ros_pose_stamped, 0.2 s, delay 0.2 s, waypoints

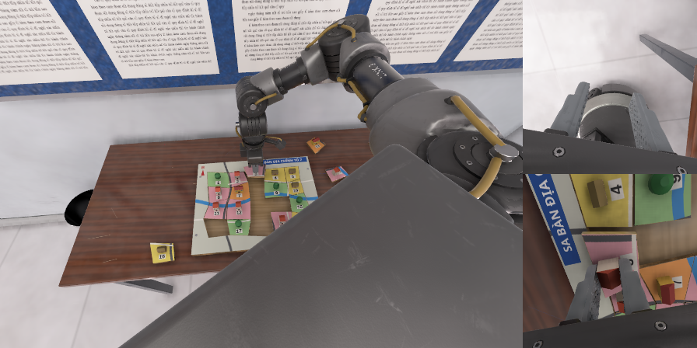R 477 -289 831, 0 -1 -100, -86 52 0, 21. L 396 504 878, 0 -1 -100, 60 -80 0, 44. Base. Head -37 57. Camera 107 -40 1471, 43 -32 -84, -60 -80 0
right_pose: {position: {x: 0.4766, y: -0.2887, z: 0.8313}, orientation: {x: 0.491, y: -0.871, z: 0.002, w: 0.004}}
right_gripper: {position: 0.0212}
left_pose: {position: {x: 0.3957, y: 0.5040, z: 0.8782}, orientation: {x: 0.950, y: 0.314, z: -0.001, w: 0.003}}
left_gripper: {position: 0.0443}
base: {forward: 0.0000, left: 0.0000, turn_left: 0.000}
head: {pan: -0.640, tilt: 0.999}

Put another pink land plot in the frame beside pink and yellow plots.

right_pose: {position: {x: 0.4774, y: -0.2871, z: 0.8188}, orientation: {x: 0.491, y: -0.871, z: 0.000, w: 0.001}}
right_gripper: {position: 0.0133}
left_pose: {position: {x: 0.3946, y: 0.5037, z: 0.8790}, orientation: {x: 0.951, y: 0.311, z: -0.001, w: 0.000}}
base: {forward: 0.0000, left: 0.0000, turn_left: 0.001}
head: {pan: -0.639, tilt: 0.999}
